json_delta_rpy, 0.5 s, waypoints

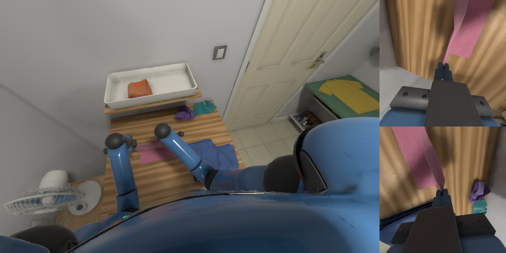R 493 25 926, 34 0 -94, 94 0 34, 5. L 493 230 925, 34 0 -94, -94 0 -34, 3. Base. Camera 98 -18 1629, 53 -14 -84, -26 -97 0

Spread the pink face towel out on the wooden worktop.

{"right": {"position": {"x": 37.0, "y": 0.7, "z": -33.5}, "rotation": {"roll": -0.1, "pitch": 2.0, "yaw": 0.0}, "grip": 0.03}, "left": {"position": {"x": 37.0, "y": 0.3, "z": -32.8}, "rotation": {"roll": 0.0, "pitch": 1.9, "yaw": 0.0}, "grip": 0.00}, "base": {"forward": 0.0, "left": 0.2, "turn_left": 0.0}}
